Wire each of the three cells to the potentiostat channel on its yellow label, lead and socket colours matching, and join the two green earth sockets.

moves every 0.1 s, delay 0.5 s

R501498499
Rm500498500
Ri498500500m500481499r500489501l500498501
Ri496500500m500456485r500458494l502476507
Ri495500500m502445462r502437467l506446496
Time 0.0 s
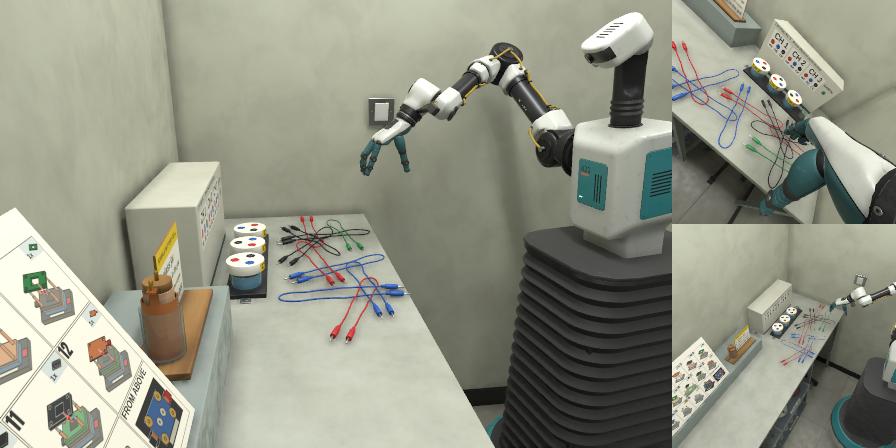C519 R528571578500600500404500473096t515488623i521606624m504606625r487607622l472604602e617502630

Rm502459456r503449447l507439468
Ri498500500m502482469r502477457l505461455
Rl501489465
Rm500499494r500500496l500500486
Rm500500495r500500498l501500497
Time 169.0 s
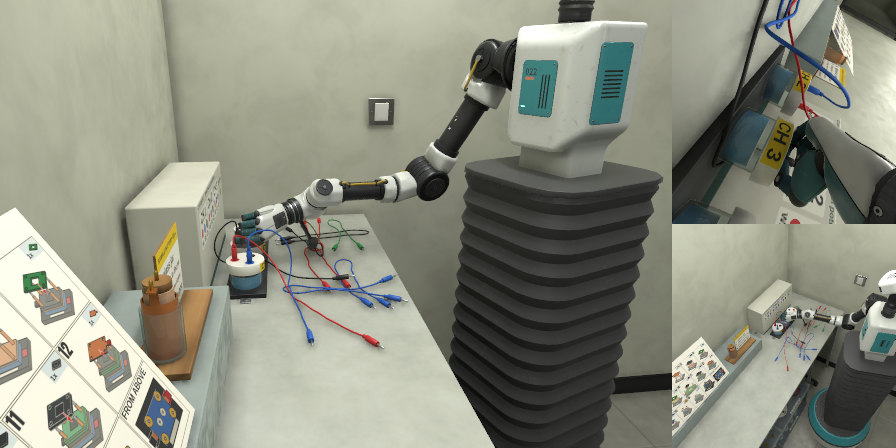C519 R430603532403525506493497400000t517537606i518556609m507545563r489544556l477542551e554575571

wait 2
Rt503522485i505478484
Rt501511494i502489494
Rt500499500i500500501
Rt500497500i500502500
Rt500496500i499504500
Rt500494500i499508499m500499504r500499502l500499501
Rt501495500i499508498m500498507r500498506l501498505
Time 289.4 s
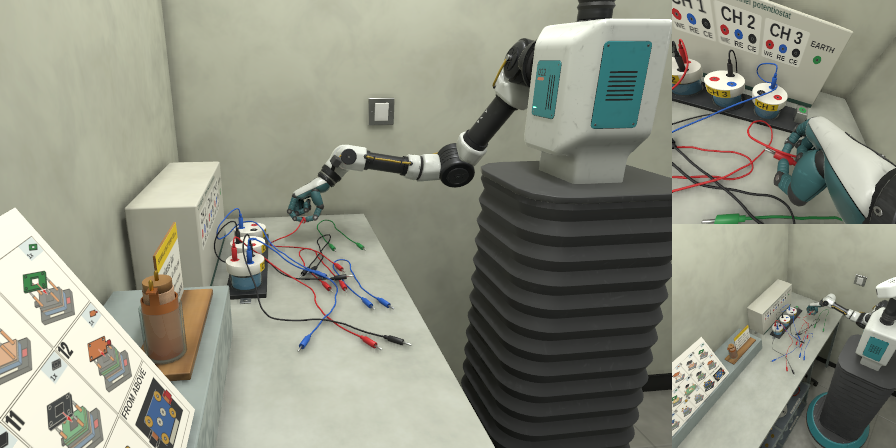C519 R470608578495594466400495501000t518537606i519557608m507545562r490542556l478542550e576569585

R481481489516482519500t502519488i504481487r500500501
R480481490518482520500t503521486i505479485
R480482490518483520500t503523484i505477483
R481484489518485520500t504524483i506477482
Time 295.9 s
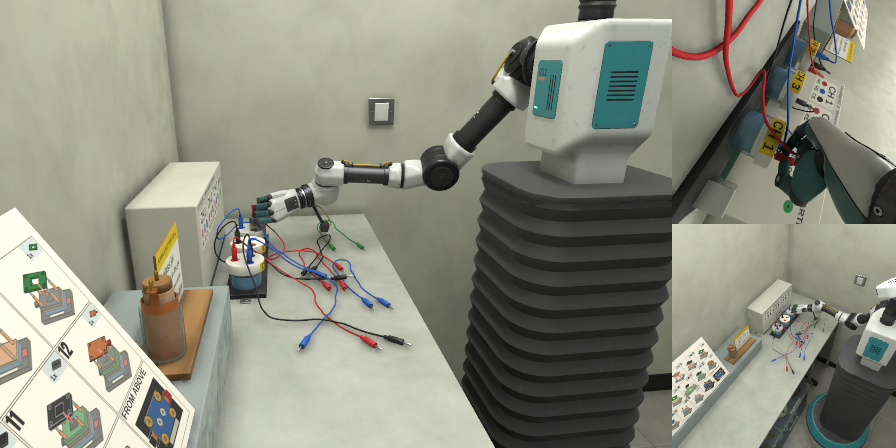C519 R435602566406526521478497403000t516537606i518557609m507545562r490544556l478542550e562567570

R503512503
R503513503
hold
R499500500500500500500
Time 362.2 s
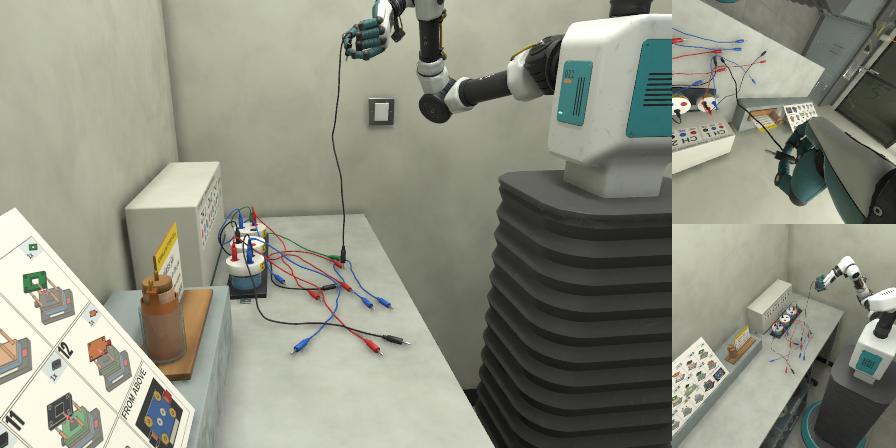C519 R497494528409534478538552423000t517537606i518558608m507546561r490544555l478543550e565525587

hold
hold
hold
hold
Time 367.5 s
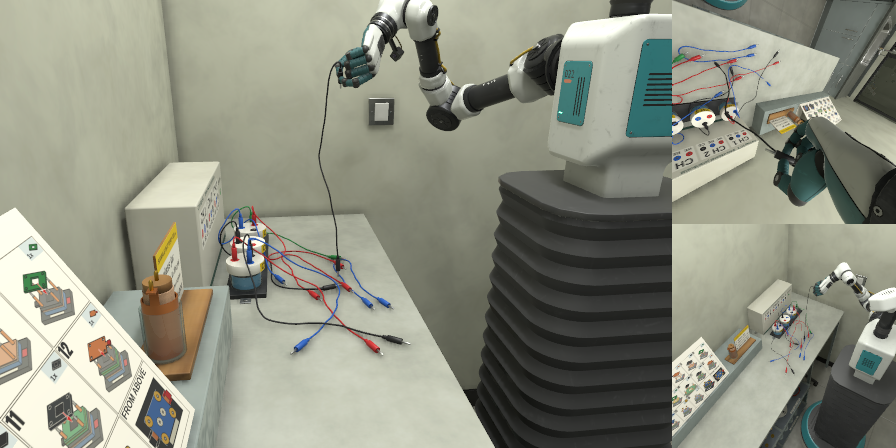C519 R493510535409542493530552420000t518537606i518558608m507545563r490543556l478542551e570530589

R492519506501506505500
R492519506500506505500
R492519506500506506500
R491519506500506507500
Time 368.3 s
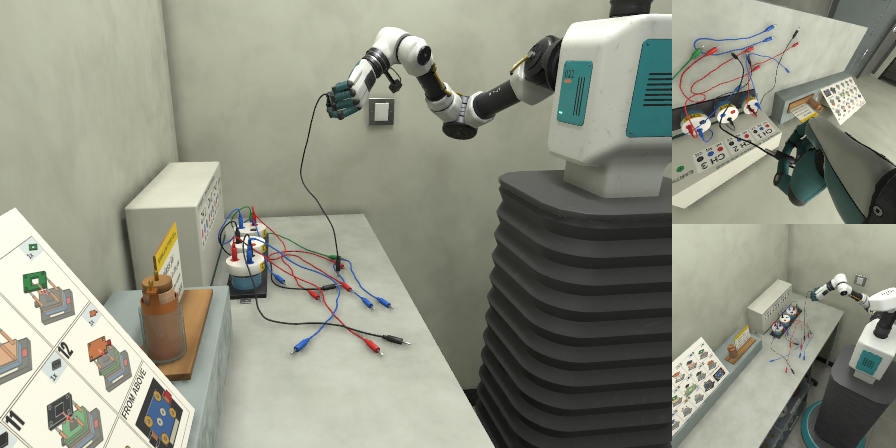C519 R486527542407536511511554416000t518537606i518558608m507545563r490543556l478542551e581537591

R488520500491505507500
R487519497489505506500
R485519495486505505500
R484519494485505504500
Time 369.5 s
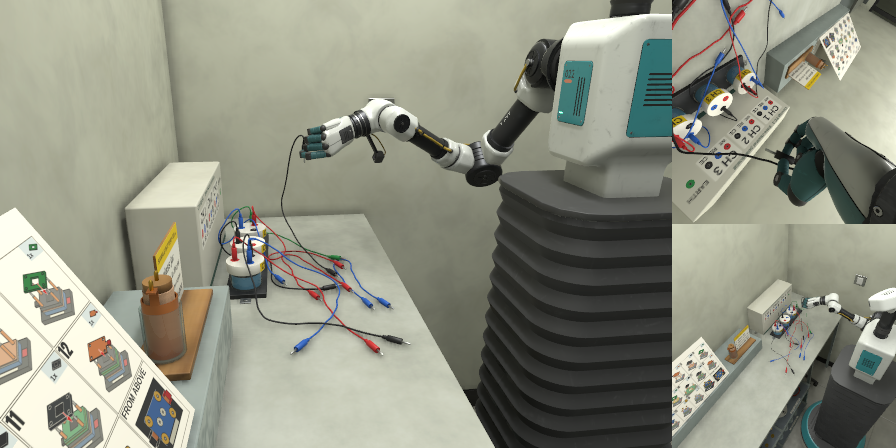C519 R469553544405522524480517404000t518537606i518558608m507545563r490543556l478542551e589568567

R478519504496500500500
R478519507497500500500
R479519509497500501500t501513493
R479519511498500501500t500511494
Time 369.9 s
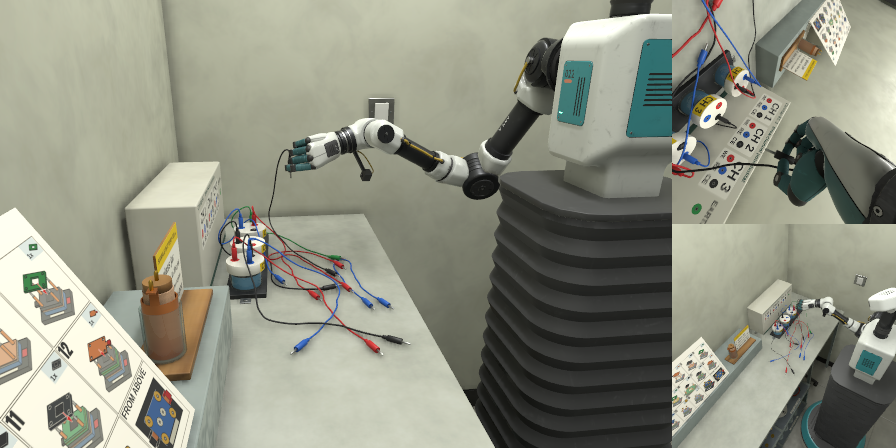C519 R460562542406526522478503403000t518537606i518558608m507545563r490543556l478542551e584571559

R479518513498500501500
R480518513498500501500t501512494i502488493
R481518513498501500500
R484518512498502500500t501511495i502489494
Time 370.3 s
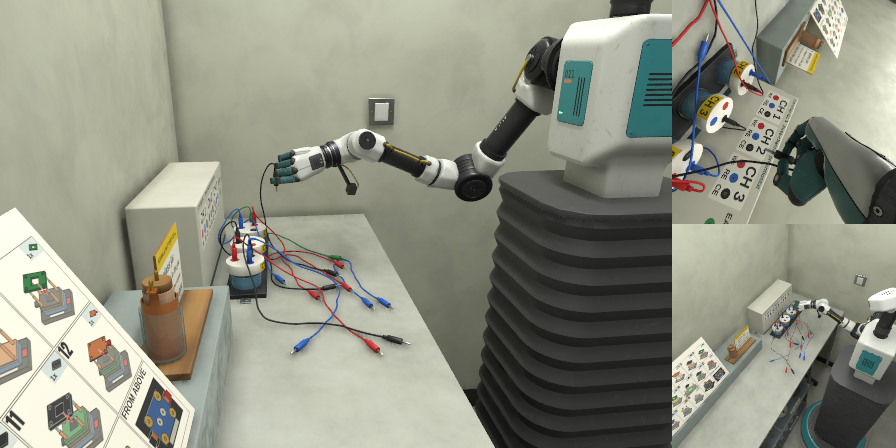C519 R451571545406527521478497403000t518537606i518558608m507545563r490543556l478542551e578570556

R487518510497502500500
R490518508498502500500
R495513504499501500500t502511494
R499509501
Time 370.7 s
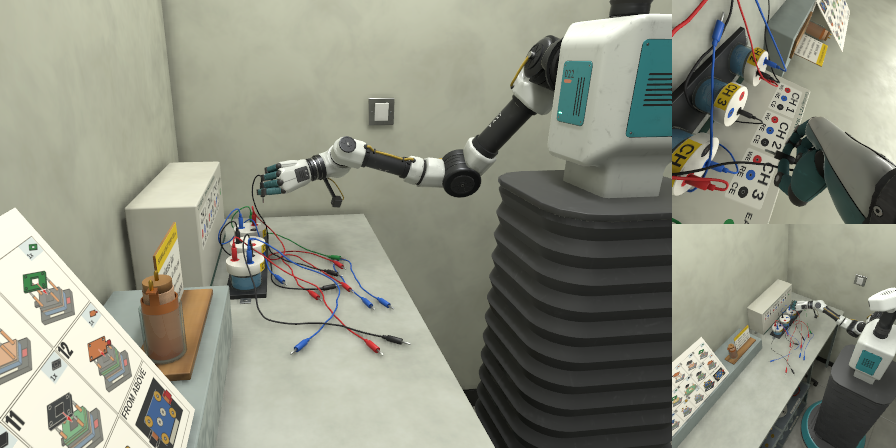C519 R443579550406527520478494403000t517537605i518558608m507545563r490543556l478542551e572567555

R501503499
hold
hold
R502498499
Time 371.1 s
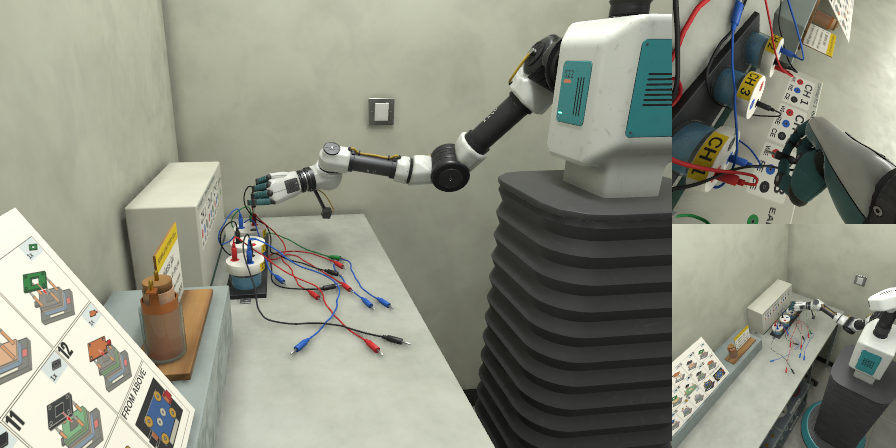C519 R436587555406527522475491404000t517537606i518558608m507545563r490543556l478542551e565563554

hold
hold
hold
hold
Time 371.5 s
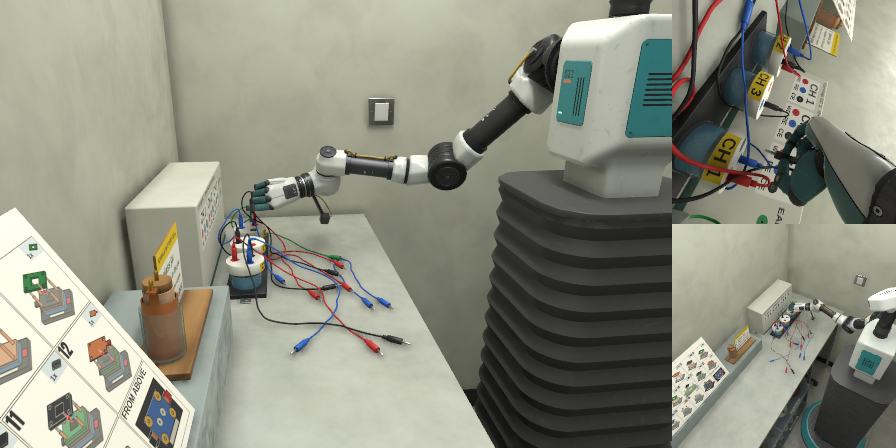C519 R436590555406527522475490404000t518537606i518558608m507545563r490543556l478542551e564563554

R502497499
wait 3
R501500500
R501502500
R502503500
R502503500501500500500
R502503500
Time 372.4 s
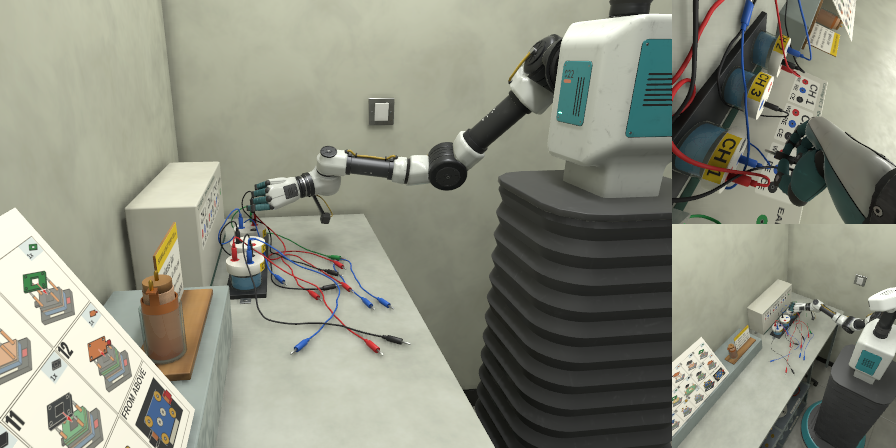C519 R436590555406527522475490404000t518537606i518558608m507545563r490543556l478542551e564563554

R501503499501500501500
R501503499
R501503500501500500500
R501502500
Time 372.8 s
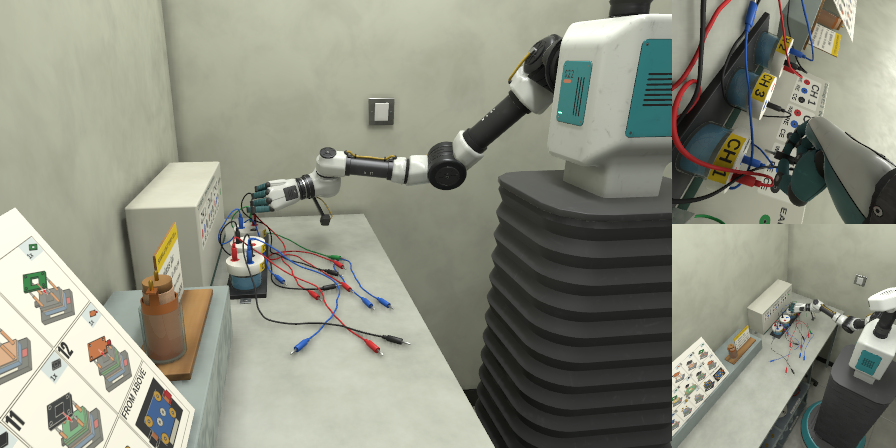C519 R436592556406527522475491404000t518537606i518558608m507545563r490543556l478542551e564563554

R502503499
R502503499
R501503499
R501502499
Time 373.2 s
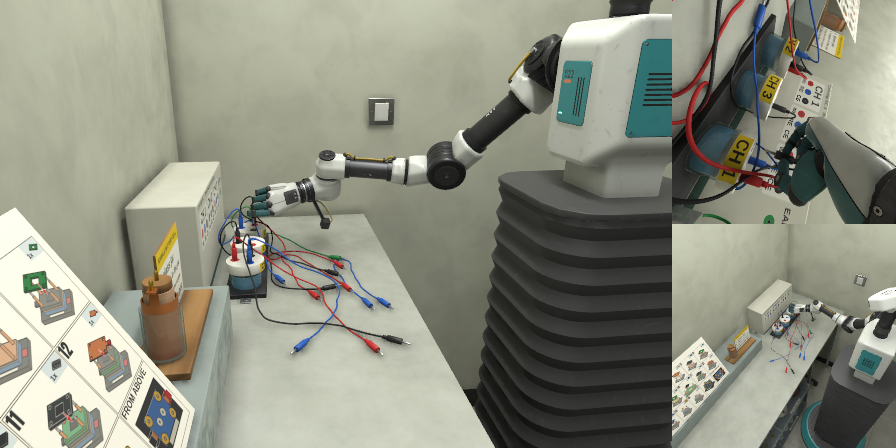C519 R436594556406526522475491404000t518537606i518558608m507545563r490543556l478542551e563562554

R502503499
R502503499
R501503499
hold
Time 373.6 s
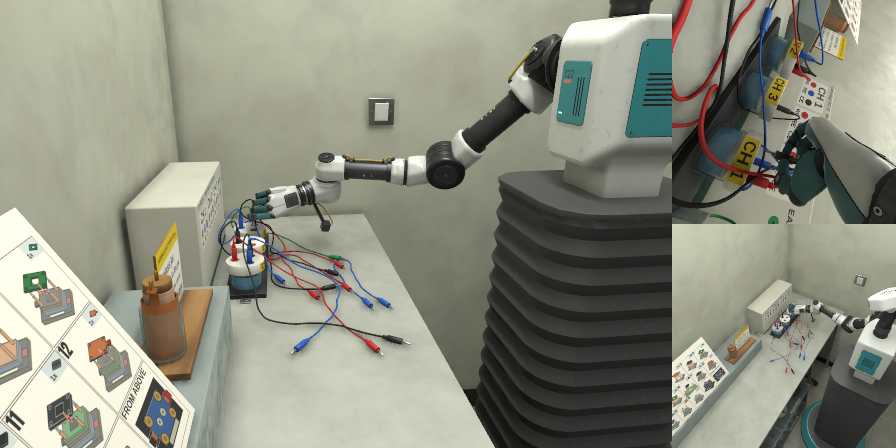C519 R436596556406527522475492404000t518537606i518558608m507545563r490543556l478542551e562562553

hold
hold
R502499499
R502501499
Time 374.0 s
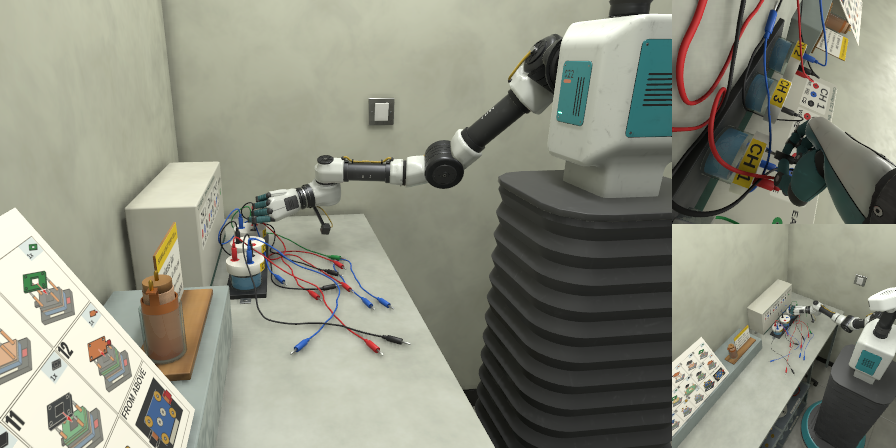C519 R436599556406527522475492404000t518537606i518558608m507545563r490543556l478542551e561561553

R502503499
R502505499t502512494i503488493
R502506500t502515492i503486491
R502507501t503517490i501484489
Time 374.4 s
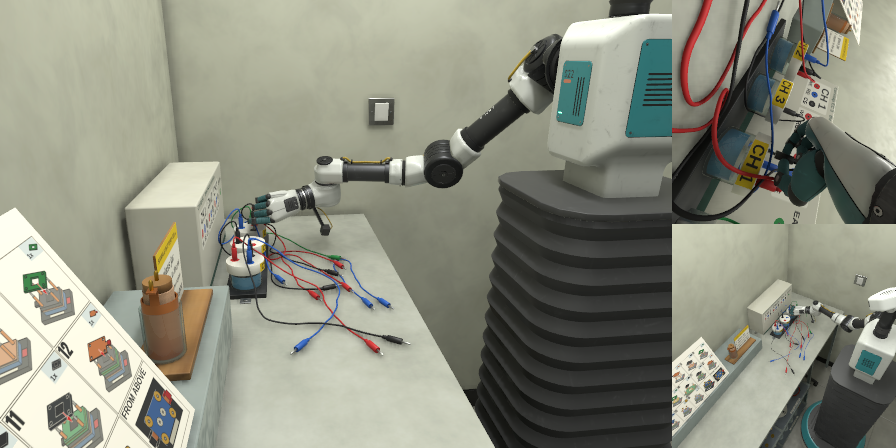C519 R436599556406527522475492404000t518537606i518558608m507545563r490543556l478542551e561561553

R503506502t504519489i498482488
R503505502t505520487i502480486
R503505502t506522485i505478484
R503506501
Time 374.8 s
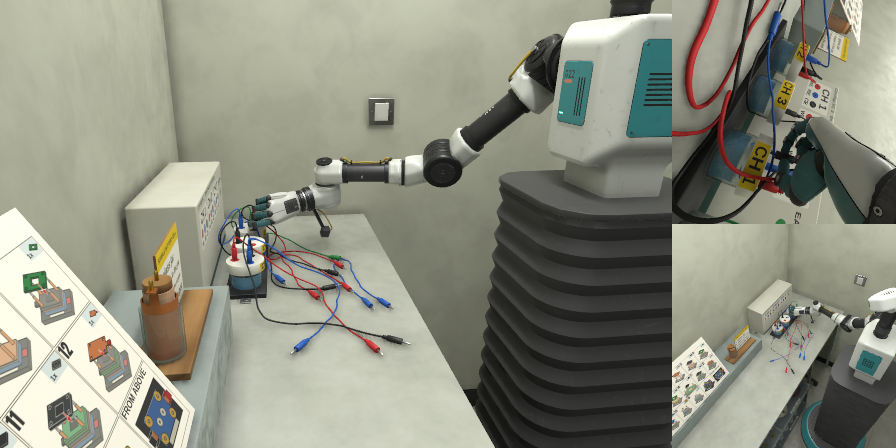C519 R436600556406526522475492404000t517538605i524558608m507545563r490543556l478542551e560561553

R503507502
R503508502
R503509503
R503510503
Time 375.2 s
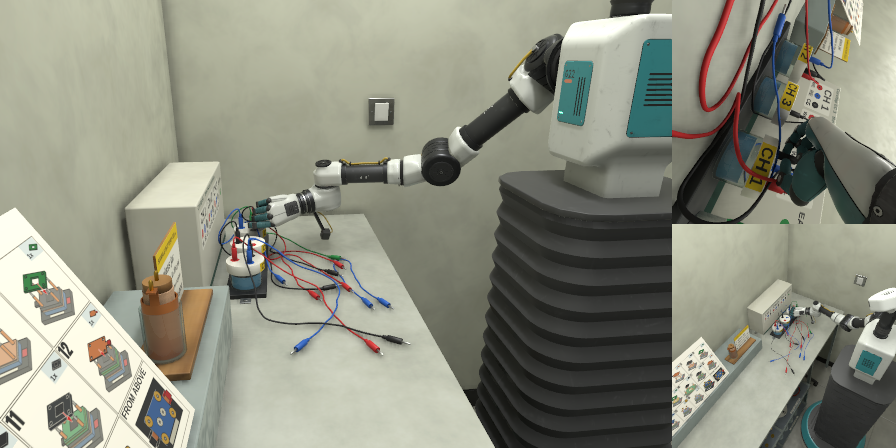C519 R436602556406526522475491404000t515539605i519558608m507545563r490543556l478542551e559560553

R504511503
R504513503
R504513504
R499500500500500500500
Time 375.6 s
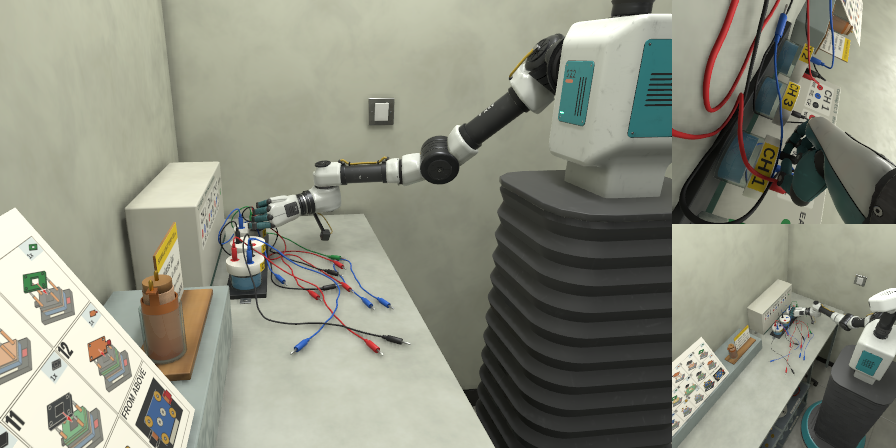C519 R436602557406526522475491404000t514539604i518558607m507545563r490543556l478542551e558559553

hold
hold
hold
hold
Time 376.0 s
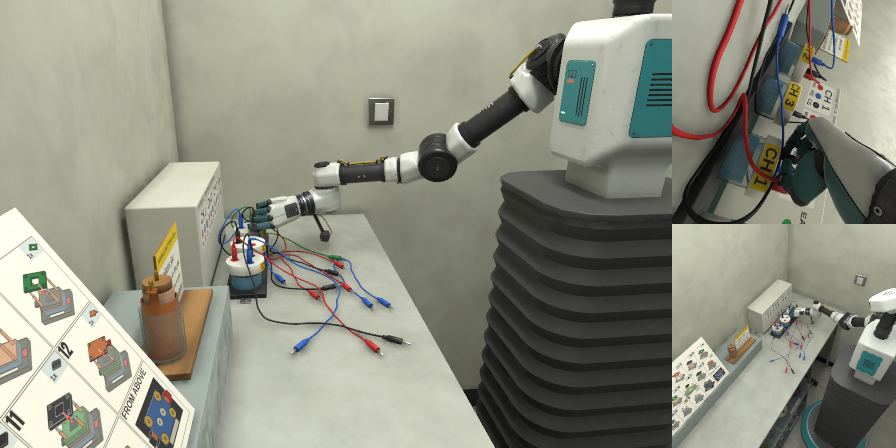C519 R436603557406526522475491404000t514540604i518559608m507545563r490543556l478542551e557557552

hold
R501497500
R501497499t505518489i504481487m500500501r500499501l500500501
R501497499t504506497i502491495m500499506r500500503l501499503
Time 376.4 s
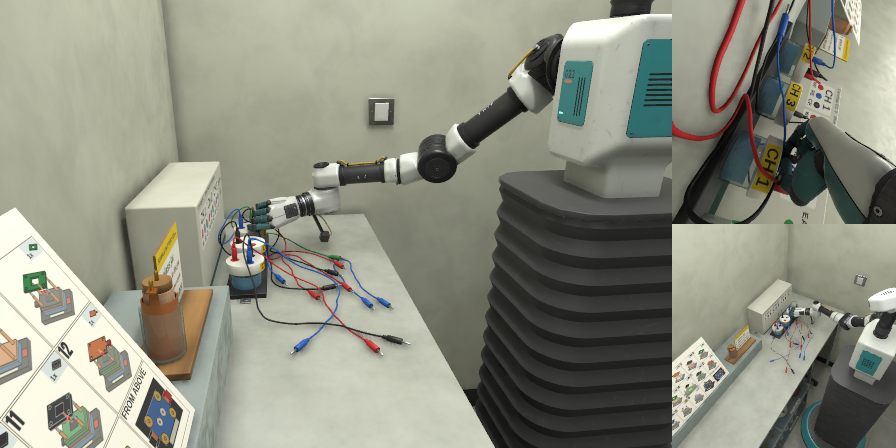C519 R435603557406526521475491404000t515539604i518558607m507545563r490543556l478542551e557558552

R502496499t503495502i500502500m500499509r500498508l501498507
R503496499t502492502i499505500m500501507r500498505l500498505
R504495499t502492502i499505500m500500506r500499503
R507493499t502493502i499504500r500500502l500500502
R510490498t501495501i499501500m500500502r500500502
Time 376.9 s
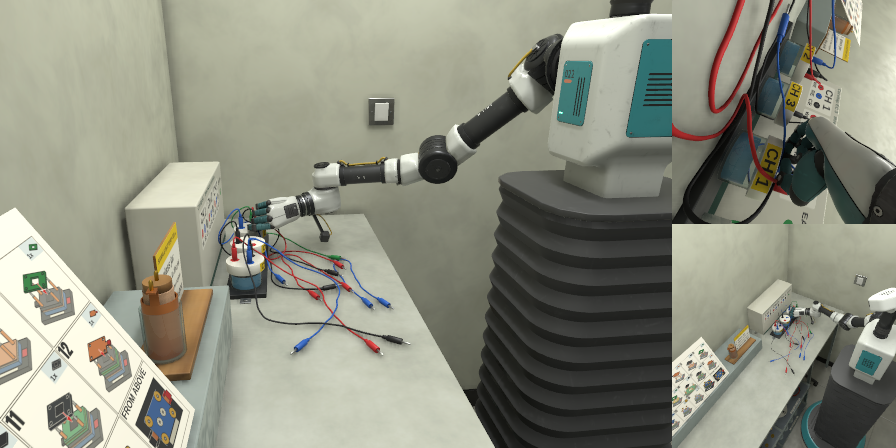C519 R435603557406526522475491404000t515539604i519558607m507545563r490543557l478542551e557558552

R513487496m500500501r500500502
R516483494500499500500t499501500i500499500r500500502l501500501
R522477494498496497500t499503499r500499501
R527472495496493494500t499496500i499507500r500499501
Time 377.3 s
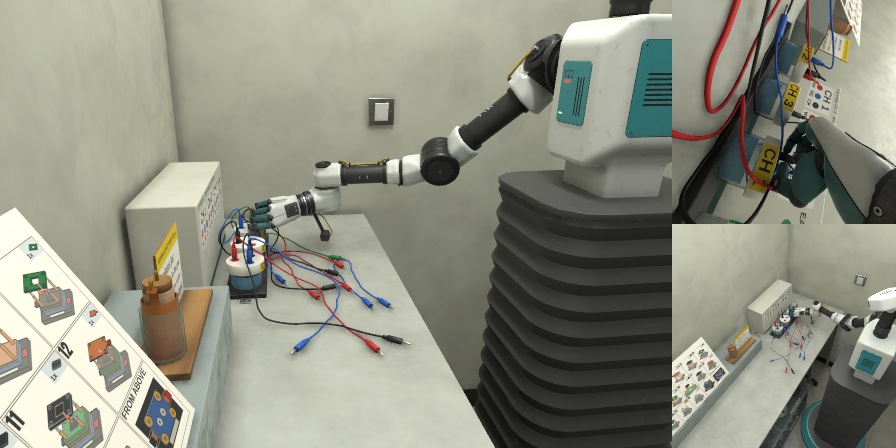C519 R436602556406526522475491404007t517531606i518563608m507544573r490541563l478539557e559559553

R531470498493490487500t498485504i497518505
R532473501490488479500t497480512i498522513
R531475504488490474500t497483512
R528478504489494472500
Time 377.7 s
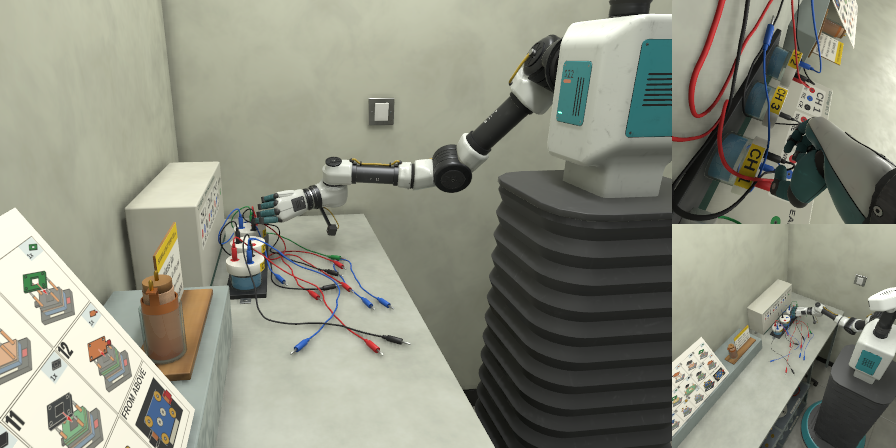C519 R443596555406528519477490403009t517529607i518564608m507544574r490541565l479539559e570566557

R520484502491499477500t500497502i500501501
R511489501494501484500t501499500
R505495500497501492500
hold
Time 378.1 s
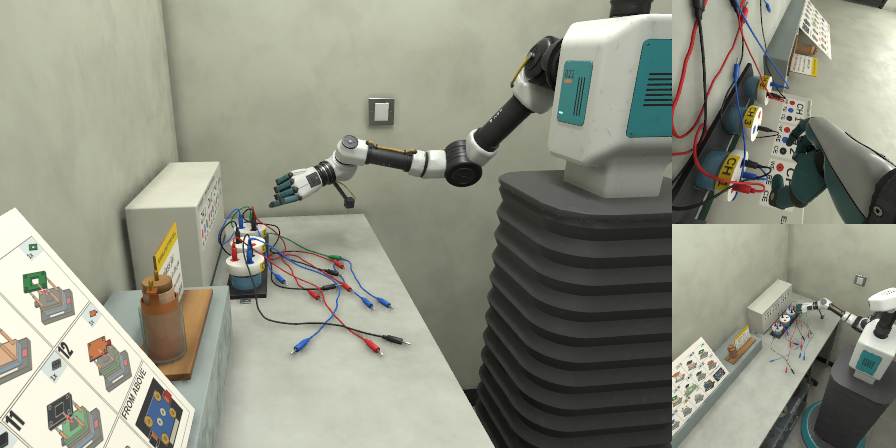C519 R454587555413548503487484402035t515513615i515584618m507544574r490540566l479539559e577564566

hold
R501498499499500500500
hold
hold
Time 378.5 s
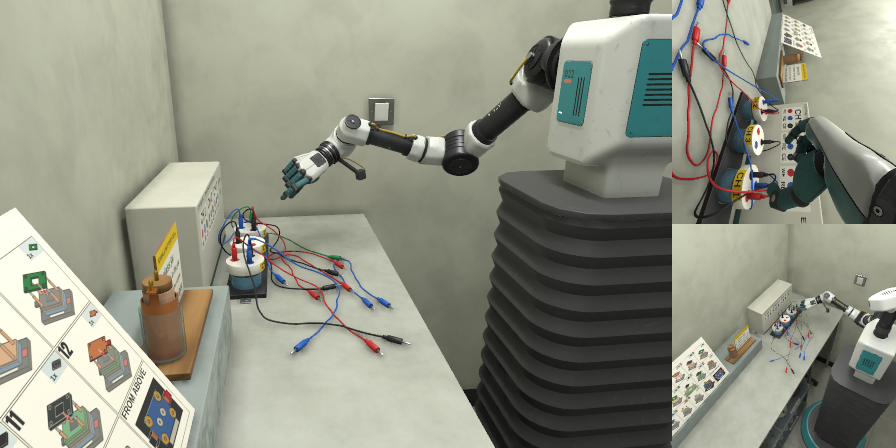C519 R462583556430571495483477404043t515507619i515587621m507544574r490540566l479539559e577558573

hold
hold
hold
R500499498
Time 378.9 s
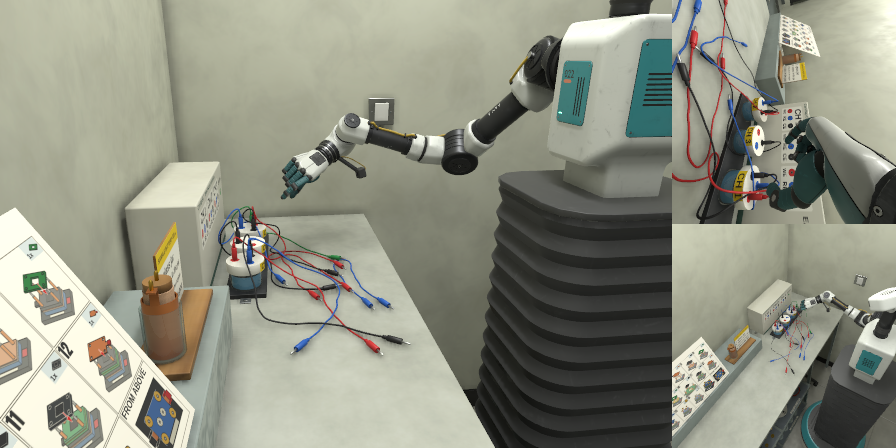C519 R462583556431572494483476404043t515507619i515587621m507544574r490540566l479539559e576557573

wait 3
B500504500
B500516501
B500529501
R502496493501500500500 B501534501
B501527501
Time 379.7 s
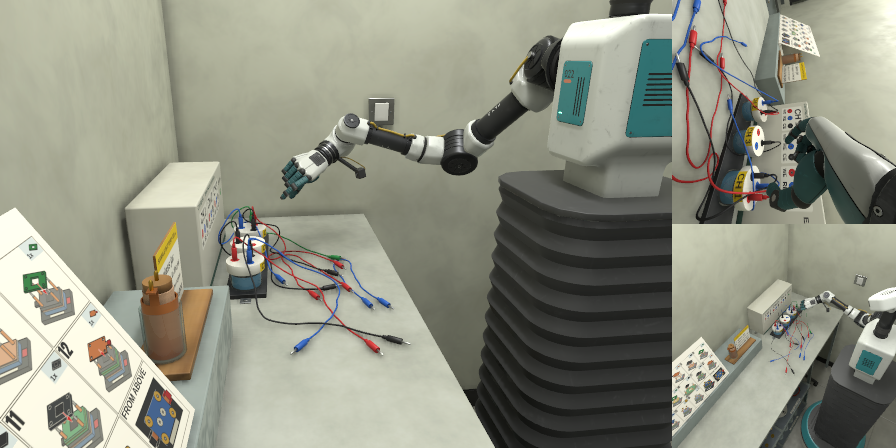C519 R462583555431572494483476404043t515507619i515587621m507544574r490540566l479539559e576558573

hold
hold
hold
hold
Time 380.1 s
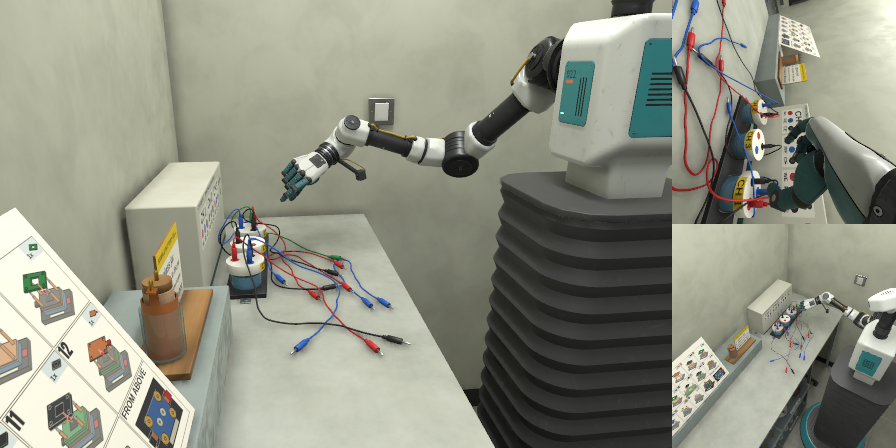C519 R462584551431572494483475405043t515507619i515587621m507544574r490540566l479539559e577558566

hold
hold
hold
hold
